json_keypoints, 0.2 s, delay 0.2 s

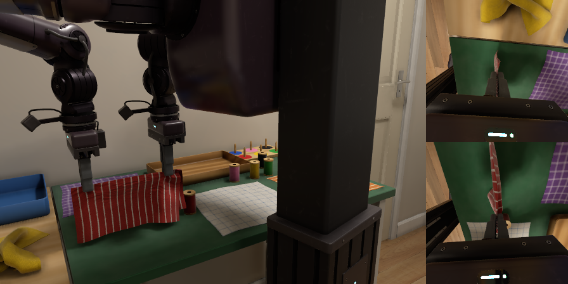R 266 57 915, 0 0 -100, 98 -20 0, 2. L 303 234 916, 0 0 -100, 98 -20 0, 2. Base. Camera -371 459 1164, 74 -63 -24, -66 -76 -2
{"right": {"points": [266.8, 56.5, 1035.5, 255.5, 59.1, 915.5, 277.2, 54.7, 915.4]}, "left": {"points": [302.5, 234.3, 1035.6, 313.6, 231.7, 915.6, 292.0, 236.1, 915.5]}, "base": [0.0, 0.0, 0.000]}

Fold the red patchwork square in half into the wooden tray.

{"right": {"points": [274.2, 54.3, 1063.5, 263.7, 56.4, 943.6, 283.3, 52.5, 943.5]}, "left": {"points": [311.1, 232.1, 1064.0, 321.1, 229.8, 944.0, 301.5, 233.7, 944.0]}, "base": [-0.2, -0.1, 0.000]}
